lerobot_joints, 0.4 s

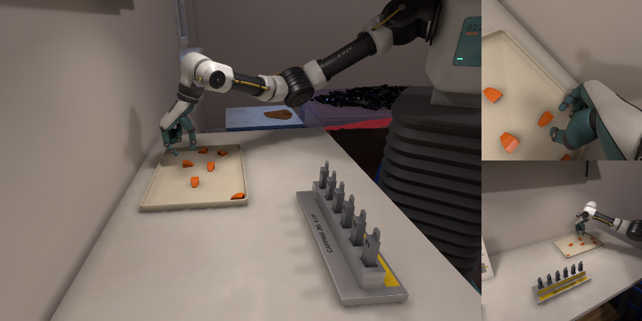R joints 38 48 71 30 -85 25, 503 -612 53, -14 14 -98, 73 -65 -20, 18, tips 15 23 124, 15 71 125, 6 43 74, -10 40 66, -21 39 59. Torso joints 269. Base. Camera 993 -53 366, -72 -53 -44, -58 82 -4
{"j1.pos": 38.1, "j2.pos": 47.6, "j3.pos": 70.6, "j4.pos": 30.1, "j5.pos": -84.8, "j6.pos": 25.5, "grip.pos": 19, "thumb_x.pos": 14.7, "thumb_y.pos": 23.5, "thumb_z.pos": 124.2, "index_x.pos": 15.4, "index_y.pos": 70.6, "index_z.pos": 125.4, "middle_x.pos": 5.9, "middle_y.pos": 43.1, "middle_z.pos": 73.8, "ring_x.pos": -9.6, "ring_y.pos": 40.1, "ring_z.pos": 65.7, "little_x.pos": -21.5, "little_y.pos": 39.4, "little_z.pos": 59.2, "t1.pos": 268.8, "forward.pos": 0.0, "left.pos": 0.0, "turn_left.pos": 0.0}

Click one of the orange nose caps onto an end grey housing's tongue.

{"j1.pos": 28.8, "j2.pos": 55.4, "j3.pos": 75.9, "j4.pos": 50.5, "j5.pos": -69.7, "j6.pos": -7.7, "grip.pos": 19, "thumb_x.pos": 14.5, "thumb_y.pos": 23.6, "thumb_z.pos": 124.2, "index_x.pos": 15.3, "index_y.pos": 70.1, "index_z.pos": 125.4, "middle_x.pos": 5.8, "middle_y.pos": 43.3, "middle_z.pos": 74.1, "ring_x.pos": -9.7, "ring_y.pos": 40.1, "ring_z.pos": 65.8, "little_x.pos": -20.9, "little_y.pos": 39.4, "little_z.pos": 58.5, "t1.pos": 268.8, "forward.pos": 0.1, "left.pos": 0.2, "turn_left.pos": 0.0}
